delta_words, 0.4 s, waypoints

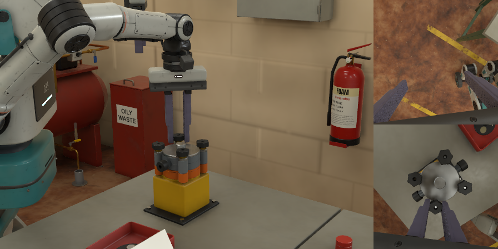R -26 412 1218, 0 100 0, -99 0 -13, 26. L -153 277 1742, 0 100 0, 1 0 -100, 128. Camera 572, 0 30 95, 100 2 0

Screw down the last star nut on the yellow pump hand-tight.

R right 0 cw 6 open 10 L right 0
